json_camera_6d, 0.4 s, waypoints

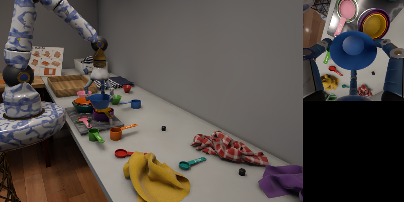R -251 -21 1062, -6 95 32, 85 -12 51, 108, tips 0 -63 146, 52 30 147, -54 31 147. Base. Camera 503, 4 -94 -33
{"arm": {"position": [-0.251, -0.021, 1.062], "rotation": [-0.522, -0.300, 0.799, 0.851, -0.122, 0.511], "gripper": 0.108, "thumb": [0.000, -0.063, 0.146], "index": [0.052, 0.030, 0.147], "middle": [-0.054, 0.031, 0.147]}, "base": [0.000, 0.000, 0.000]}

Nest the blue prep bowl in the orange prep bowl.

{"arm": {"position": [-0.251, -0.022, 1.062], "rotation": [-0.522, -0.300, 0.799, 0.851, -0.121, 0.511], "gripper": 0.093, "thumb": [0.000, -0.057, 0.147], "index": [0.045, 0.026, 0.147], "middle": [-0.045, 0.026, 0.148]}, "base": [-0.001, 0.091, 0.000]}
